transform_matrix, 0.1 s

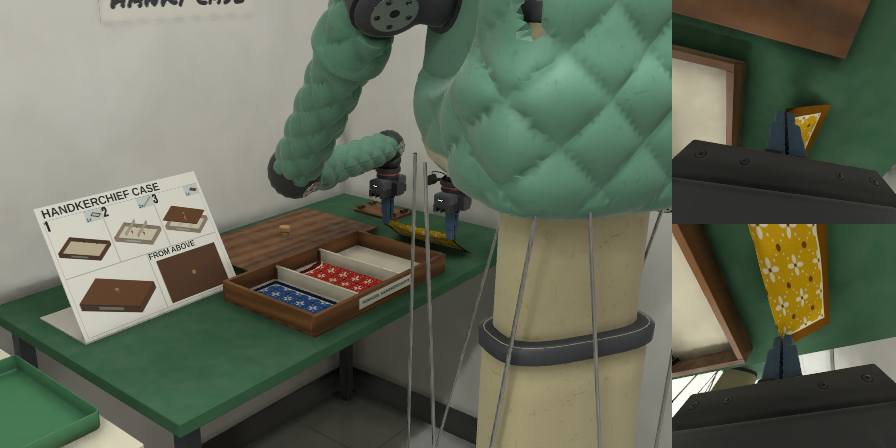R 617 -186 75, 0 0 -100, 49 -87 0, 2. L 802 -82 74, 0 0 -100, 49 -87 0, 2. Base. Camera -1038 705 726, 90 -31 -32, -33 -94 -1
right matrix: 0.873 0.487 0.003 0.617 0.487 -0.873 0.002 -0.186 0.003 -0.001 -1.000 0.075; gripper: 0.002
left matrix: 0.872 0.489 -0.001 0.802 0.489 -0.872 -0.002 -0.082 -0.001 0.001 -1.000 0.074; gripper: 0.002
base: 0.000 0.000 0.000

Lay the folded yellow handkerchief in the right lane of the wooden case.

right matrix: 0.873 0.487 -0.001 0.618 0.487 -0.873 0.000 -0.186 0.000 -0.001 -1.000 0.122; gripper: 0.000
left matrix: 0.872 0.489 -0.001 0.803 0.489 -0.872 -0.001 -0.083 -0.001 0.000 -1.000 0.122; gripper: 0.000
